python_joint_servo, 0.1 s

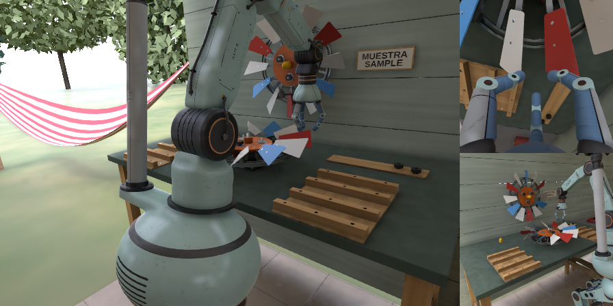R joints 2 11 103 1 55 10, 440 -15 156, 0 1 -100, 97 -23 0, 43, tips 0 -30 146, 26 15 147, -26 15 147. Torso joints 200. Base. Camera -472 -474 390, 70 64 -31, 66 -75 -6
arm.servo_j([0.041, 0.194, 1.802, 0.026, 0.967, 0.181])
arm.gripper.move(0.043)
arm.move_thumb(0.000, -0.030, 0.146)
arm.move_index(0.026, 0.015, 0.147)
arm.move_middle(-0.026, 0.015, 0.147)
torso.move(0.200)
base.move(0.000, 0.000, 0.000)

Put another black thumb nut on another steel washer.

arm.servo_j([0.163, 0.285, 1.662, 0.042, 1.014, 0.001])
arm.move_thumb(0.000, -0.029, 0.146)
arm.move_index(0.026, 0.015, 0.146)
arm.move_middle(-0.025, 0.014, 0.146)
